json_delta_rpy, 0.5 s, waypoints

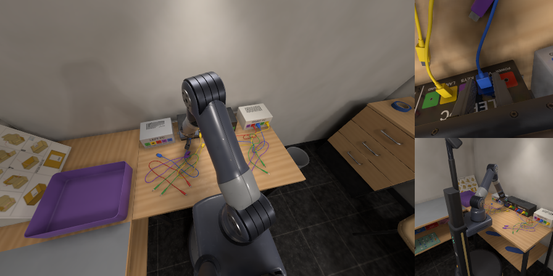R 577 140 58, 45 0 -89, -2 100 -1, 29. Base. Head -12 53. Camera 15 139 770, 59 -12 -80, -20 -98 0

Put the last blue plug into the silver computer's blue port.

{"arm": {"position": {"x": -27.8, "y": 53.2, "z": 32.7}, "rotation": {"roll": 0.0, "pitch": 7.6, "yaw": 15.3}, "grip": 0.49}, "base": {"forward": 0.1, "left": 0.0, "turn_left": 0.0}}
